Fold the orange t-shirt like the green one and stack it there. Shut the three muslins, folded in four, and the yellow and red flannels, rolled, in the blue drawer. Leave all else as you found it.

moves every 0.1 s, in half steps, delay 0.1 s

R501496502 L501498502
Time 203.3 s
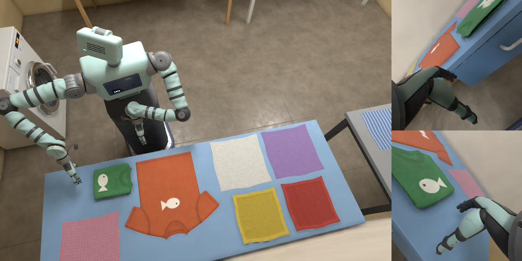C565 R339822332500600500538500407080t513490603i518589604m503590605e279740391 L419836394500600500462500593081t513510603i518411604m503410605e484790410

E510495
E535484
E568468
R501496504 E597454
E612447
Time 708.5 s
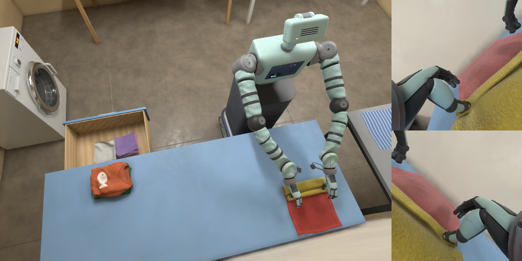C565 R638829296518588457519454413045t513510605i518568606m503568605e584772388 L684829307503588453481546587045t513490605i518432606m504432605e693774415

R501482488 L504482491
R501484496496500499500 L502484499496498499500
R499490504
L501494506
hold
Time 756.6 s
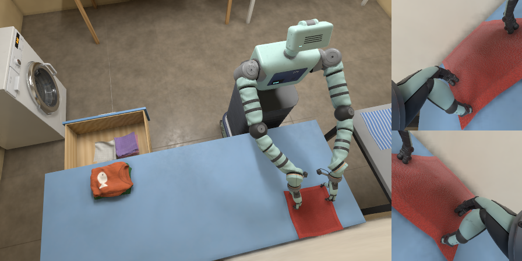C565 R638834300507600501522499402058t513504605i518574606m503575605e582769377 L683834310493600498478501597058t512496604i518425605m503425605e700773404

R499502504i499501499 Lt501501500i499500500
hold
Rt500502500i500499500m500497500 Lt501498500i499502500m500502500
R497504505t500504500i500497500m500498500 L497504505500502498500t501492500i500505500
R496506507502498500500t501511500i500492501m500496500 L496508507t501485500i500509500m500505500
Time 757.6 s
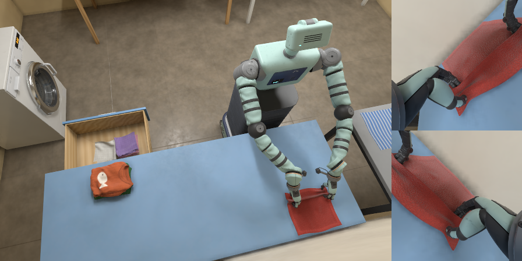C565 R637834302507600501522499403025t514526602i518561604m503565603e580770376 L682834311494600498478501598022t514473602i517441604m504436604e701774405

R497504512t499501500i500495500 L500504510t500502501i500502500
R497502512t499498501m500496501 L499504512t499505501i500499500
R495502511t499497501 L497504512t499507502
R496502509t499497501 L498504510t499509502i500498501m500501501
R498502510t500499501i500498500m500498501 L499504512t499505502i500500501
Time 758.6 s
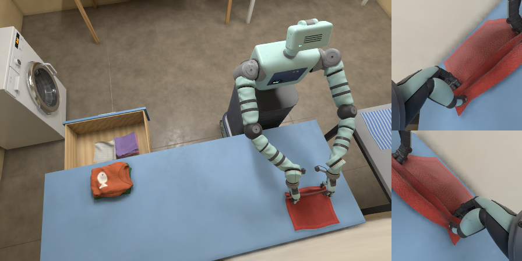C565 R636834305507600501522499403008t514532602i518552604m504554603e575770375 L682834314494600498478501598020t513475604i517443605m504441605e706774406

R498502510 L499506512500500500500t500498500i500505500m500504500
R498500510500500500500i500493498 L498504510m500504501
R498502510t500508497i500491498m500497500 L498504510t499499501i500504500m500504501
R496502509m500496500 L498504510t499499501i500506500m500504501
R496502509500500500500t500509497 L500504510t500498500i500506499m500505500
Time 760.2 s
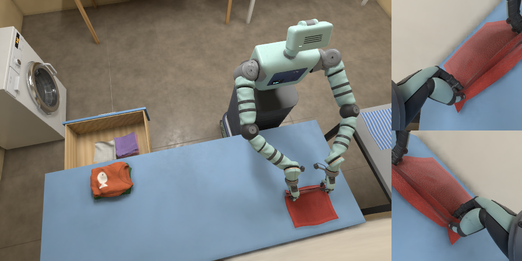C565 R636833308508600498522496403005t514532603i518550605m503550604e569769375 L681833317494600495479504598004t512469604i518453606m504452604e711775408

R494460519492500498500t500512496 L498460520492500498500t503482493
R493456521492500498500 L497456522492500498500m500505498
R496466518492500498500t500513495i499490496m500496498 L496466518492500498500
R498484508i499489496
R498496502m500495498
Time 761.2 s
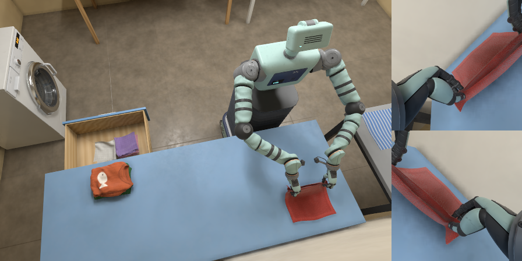C565 R635824311509599491522489403004t514532603i518550605m503549604e562765374 L680824320496599488479511597004t512469604i518453606m503453604e718774411

R497498512502500500500 L499498514
R496500518506502501500 L498500520504498501500
R495500521506502501500 L496500526506498501500
R495502523506500501500 L494502527508500502500
R493504525508500502500 L494504525508500502500e504494501
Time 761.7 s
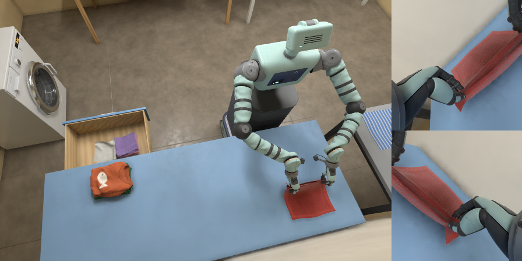C565 R634825315508600495522494403004t514532603i518549605m503549604e560766374 L679825326495600493478506597004t512470604i518453606m503453604e720775413

R493508523510500502500 L495508521510500502500e502496500
R494514517510500502500t501514495 L496512520510500502500e498502500
R498518510506500501500 L498518510
R500520500 L502520500
R499522494 L501522494
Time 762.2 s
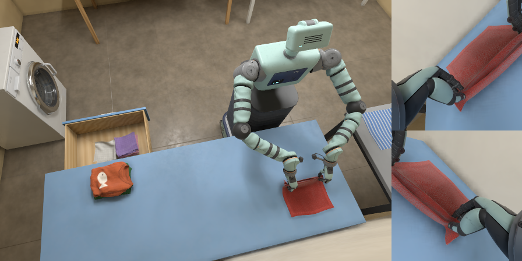C565 R633830319507600502522500402004t514532604i518549605m503549604e560767374 L679830329493600498478500597004t512470604i518454605m503453604e720775413

R501520494498500500500i499489496 L504520493
R501514494 L501514494498500500500
R501510494498500500500m501496499 L501512496496500499500
R500506498498500500500t500503499i500499500m501504501 L502510500t501493498i500501499m500495501
R498504502t499482502i500517502m500519502 L501508504t501515502i500481502m500479503
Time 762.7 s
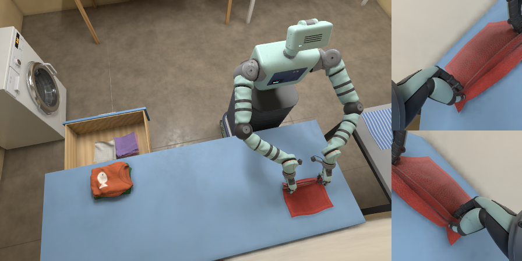C565 R634834317507600500522499402005t514532604i518550605m503549605e563770375 L679833327493600497478502597005t512469604i518453606m503452605e718777413

R497502505t499468501i500528501m500529501 L501506506t500531501i500471501m500469501
R499502506t499466500i500530499m500526500 L498506508t500535500i499472500m500472500
R499502506t499470497i500527496m500524498 L498504508t500532497i499473496m500476498
R498502508t499479496i499519496m500517497 L498504508502500500500t500524495i499481495m501483497
R498502508t499485496i499510497m500513497 L498504508t500517495i500490497m501488497
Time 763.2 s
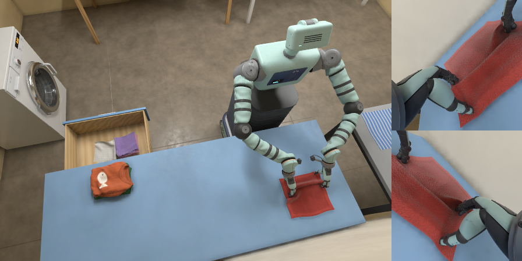C565 R633834318507600500522498402076t513495604i518585604m503582604e561770375 L679834328493600497478501597076t513505604i517416604m503417605e718778413

R498500508i500498501m500508499 L498502508t500498500i500503501m500502500
R498498510t500497499i500493502 L498500510t500484503i500512503m500510501
R500496510502500500500t500510503i500491503m500496502e500494498 L498498510t500475504i500517503m500514502
R500498508t501520504i500489502m500490502e502494498 L498500510
R498498508t500509503i500497501m500495502e500498500 L498502508t500487501
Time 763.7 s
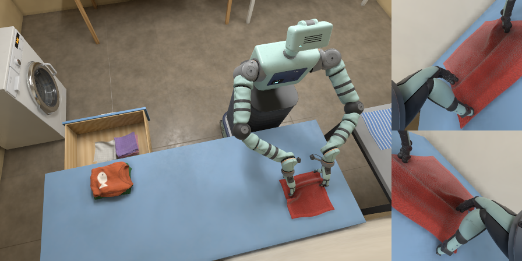C565 R633834320507600500522499402076t512495604i517581606m504586604e561769375 L678834330493600497478501597056t513495606i517426606m504425605e720778414

R498500508t500505501 L498504508t500495500i500502500
R498502508t500508500i500496500m500497500 L498504508t500500499i500499499
R498502508t501515500i500491500m500494500 L498504508t500503499i500498499m499500500
R498502508t501517500i500488501m500492501 L498504508t500504499m499501500
R498500510t500511499i500491500m500493500 L498504510502500500500t500503499i500501500m500503500
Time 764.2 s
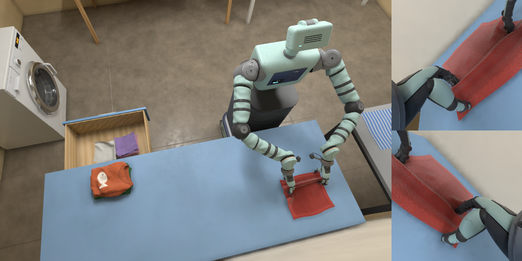C565 R633834321507600500522499402053t513511605i517574606m504581605e559769375 L678834331493600497478501597052t513491605i517426606m504426605e720778415

R498500510t500505499i500493499m500492500 L498504510
R498502510t500501499i500494499m500493500 L498502510
R498502510i500495499m500493500 L498502510i500502500m500504500
R498502508 L498504510
R498500508t500499500 L496502509
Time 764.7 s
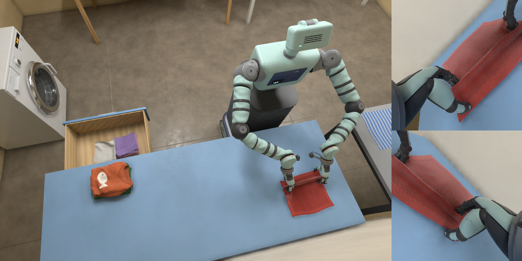C565 R632834323507600500522499402040t513516604i517566605m504572605e558769375 L678834333493600498478501597051t513492604i517427606m504429605e721779416

R498494508t499495501i500502501m500499501 L496494507500500500500t500503500i501500500m500500501
R499486504500500500500t499495500i500502500m500498500 L499486506m500498501
R500476500t499488500i501509500m500504500 L500478502t500505500i500497500m500495500
R500472502t500496500i501502500m500499500 L498474500t500501500i500500499m500498500
R500476502t500495500i500504500m500502500 L498476502498500500500
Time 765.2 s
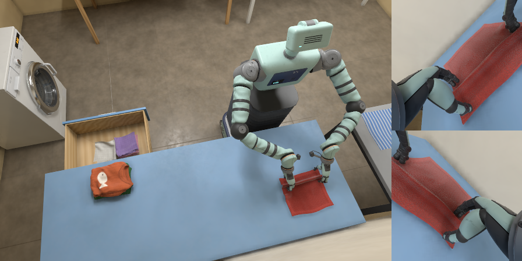C565 R632830323507600500522499402052t512507605i518572605m504572605e557768375 L678831333493600498478501597057t513495604i518426605m504426605e722777416

R500482502 L500480502i500501500
R500488502 Lt500499500
hold
hold
hold
R501498496t500503500i500497500m500498500 L500498498502502500500t500497500i500503500m500503500
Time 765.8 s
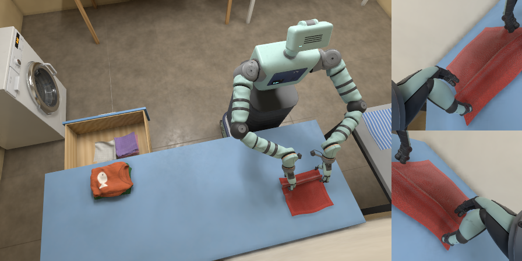C565 R632828323507600500522499402054t512506605i517573605m504572605e557766375 L678828333494600497478501597055t513495604i518427605m504427605e723776416

R503500488t500504500i500498500m500499500 L502498492504502501500t500496500i500502500m500501500
R503500484t500502500m500498500 L500498490t500490500i500506500m500503500
R505498487t500505500i500495500m500495500 L502498490502500500500t500496500i500504500m500504500
R505500489500498500500 L502500492t500495500i500505500m500505500
R503504488t500504500i500495500m500495500 L501502494t500497500i500505500m500505500
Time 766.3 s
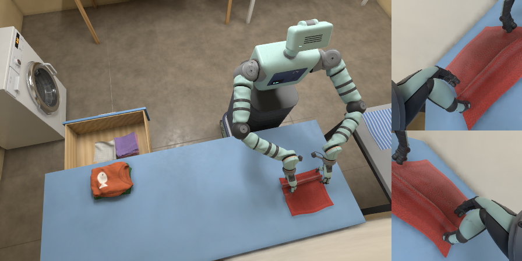C565 R633829320507600501522499402046t513510605i517569605m504569605e560767374 L678829331493600500478499598044t513488604i518432605m504431605e721776414

R502510492500500500500t500504500i500495500m500495500 L501510496498500500500m500505500
R501516494t500502500i500498500m499500500 L501516496t500497500m500502500
R498520498t500508499i500495499m500498500 L500520500498500500500t500499500m500502500
R500518502t500499500i500502500m500501500 L500518502i500501500
R499510506 L497510505m499500500
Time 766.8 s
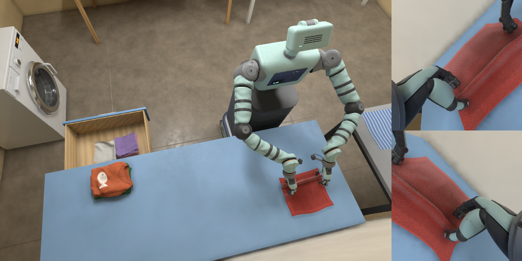C565 R634833317507600501522499402035t513516604i517563605m504565605e562770375 L679833329493600499478500598036t513485604i518437605m504436605e719778414

R498502508t500495500i500504500m500502500 L498504508t500502500i500498500m500498500
R498502508t500493500i501505500m500504500 L498504508t500505500i500495500m500496500
R498504508m500503501 L498504508t500504500i500497500m500498500
R498502508t500491500i501507500m500506501 L498504510t500508500i500493500m500494500
R498502508i500505500m499504501 L498504510t499506500i500496500m500497501
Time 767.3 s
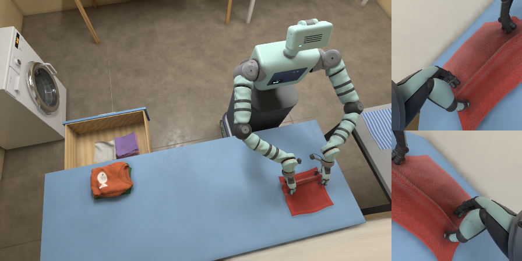C565 R633834319507600501522499402044t513511604i518568605m504569605e561770375 L678834331494600498479501598041t513487604i518433605m504432605e719779415

R498504508t500490500i500508500m499507500 L498502508t499511500i500491500m500493501
R498504508i500505500 L498502508t500507500i500495500m500496501
R496502507t501491499i500508499m500508500 L498504508t500511499i500491499m500492500
R496502507t501493499m500507500 L498504508
R496502507t501492499i500508499m500509500 L498504508t500510499i500491499m500490500e502496498
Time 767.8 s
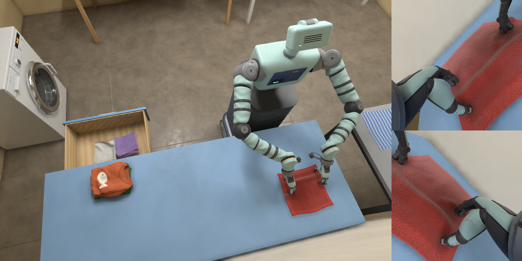C565 R633834320507600500522499403064t513500604i518577605m503576605e560770375 L678834332493600498478501598061t513498604i518424605m503425605e720779415

R498502508t500493500i500506500m500508501e500496498 L498504508
R499502506t500493499i500503500m500509500 L501502506t500508499i500493499m500489500
R499502506i500499501m500508500 L501502506i500499500m500490500
R498504508t500494499i500500501m500509500 L498502508t500506499i500500501m500489500
R496502507m500509500 L498502508
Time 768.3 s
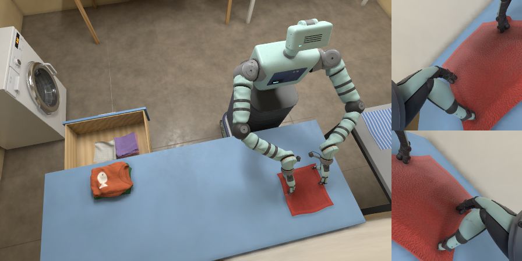C565 R633834322507600500522499402078t513493603i518583605m503584605e559769375 L677834334494600498478501598079t513508603i518415604m504416605e721778416

R496502507t500495498i500503500m500510499 L498502508t500505499i500498501m500490500
R498502508t500502501i500499501m500504500 L499502506t500501500i500501500m500496500
R498496508t500511503i499494501m500496500 L498496508t500499501i500502500m500498500
R496488507t500519504i499488502m500492501 L500488510t500489503i500505501m500502500
R496480509t500523503i499486502m500490501 L500482510t500481503i500508502m500507501
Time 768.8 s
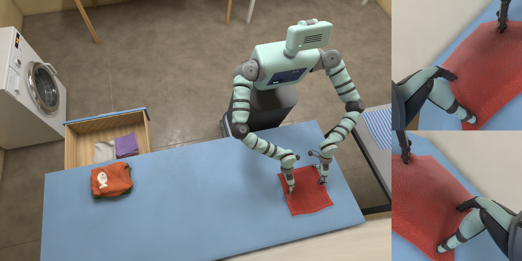C565 R632834323507600501522499402079t513494605i518582606m503588605e558769375 L677834335493600498479501598081t513511603i518416605m504408605e723778417

R497478512 L498478510t501476502i500511502m500509501
R497480514t500511500i500494500m500495500 L495478511t501481501i500510502
R497482512t500502499i500499499m500498500 L497480512t500491500i500505500m500504500
R498486510t500487498i501508498m500497500 L498484510t499509499i500495498m500503500
R498490510t500487498i501506498m500495500 L498490508t499508499i500500498m500510500
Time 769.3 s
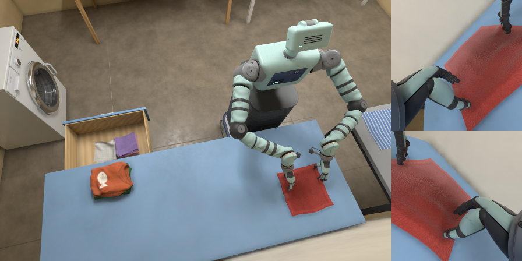C565 R632829326507600501522499402048t513514606i517570607m504579606e555767375 L677829338493600498478500598051t513486606i518428607m504418606e725777417

R498492510t500492499i501502499 L498494510
R498496510t500499499m500495500 L498496510t500504499i500498499m500501500
R498496510i500496500m500495500 L498496510498500500500t500499499i500502499m500502499
R498496510t500505500i500496500m500495500 L498496510i500504500m500505500
R498498510t500503500i500496500m500495500 L498498510t500496500m500505500
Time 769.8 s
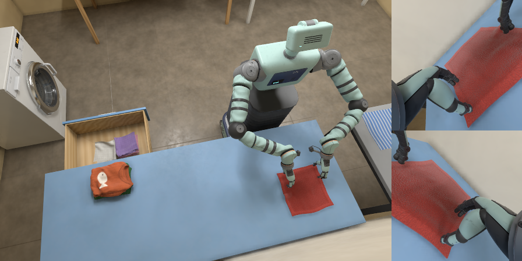C565 R631828328507600501522499402055t513505605i518573606m504572606e554767375 L676828340493600498479501598056t512494605i518426605m504425605e726777418

R496498509t500506500i500495500m500495500 L497498512t500495500i500506500m500505500
R496496509498500500500t500504500m500495500 L497498512t500495500i500505500m500505500
R498496510i500495500 L498498510t500496500i500505500m500505500
Rt499504500i500496500 Lt500496500m500505500
Lt500498500m500501500
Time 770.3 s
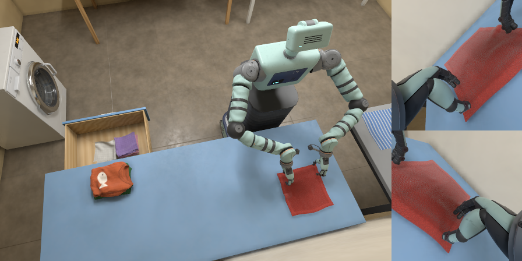C565 R631828330507600500522498403043t513510605i518567606m504565606e553767375 L676828342493600498479501598042t513489604i518435605m504433605e727777419

Rt500500499i500499500m500499500 L500496502t501492499i500505499m500502499
Rt500505499i500496499m500497499 Lt500499500i500501500m500501500
R500498500t500502500i500498500m500499500 L500498500t500494499i500504499m500503499
R499506494t500503500i500498500m500498500 L501506496t500499500i500500501m499500500
R499514485502500500500t500508499i500495499m500497499 L502514492t500501500i500499500m500501500
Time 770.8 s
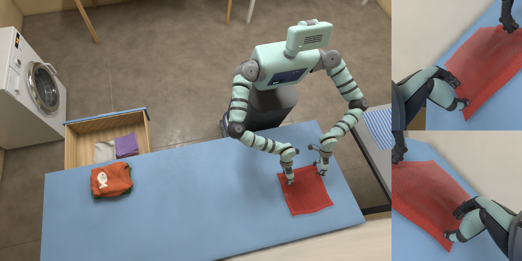C565 R631829329507600500522498402035t513515604i518563605m504563605e553767375 L676829342493600498479501598033t513483604i517438605m504436605e726778419

R500518490t500501500i500501500m500500499 L501518494
R500518498m500501500 L500518498
R500516502498500500500i500503501 L500514502
R500512502t500499500 L499510504498500500500t500498500i500502500m500502500
Rt501507499i500495499m500498499 Lt500494500i500503500
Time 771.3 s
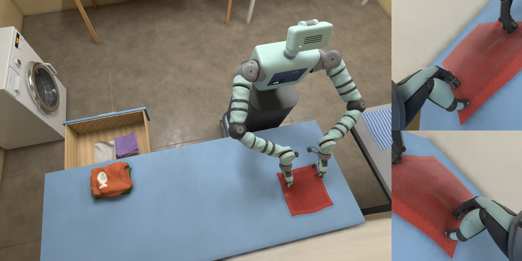C565 R631834327507600500522499402033t513516604i518563605m504562605e555770376 L676834340493600498479501598035t513484604i518437605m504437605e725780419

Rt501514497i500491498m500496499 L500502502t501488498i500508499m500504499
Rt501518496i499488497m500494499 Lt501482496i500511498m500506499
Lt501484496i500511498m500506499
Rt501510498i500493499m500495500 Lt501489497i500508498m500505499
Ri500495500m500495500 Lt501493499i500506499m500505500
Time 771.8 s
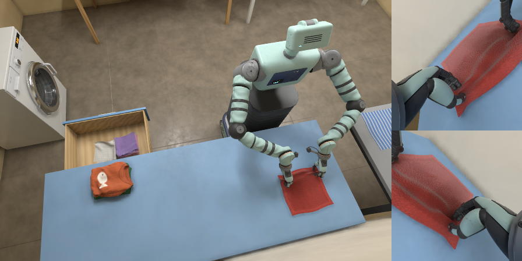C565 R631834327507600500522499402009t514533601i517552603m504558604e555770376 L676834340494600497479502598009t514467601i518448604m504443604e725780419

Rt500505499i500496500 Lt500496499i500505499
R497500503t500506498i500495499m500495499 Lt500496499i500505499m500504500
R497500503t500507498i500494498m500495499 Lt500495499i499506499m500504500
Rm500495499 Li499507499
Lt500494498i499507498m500503500
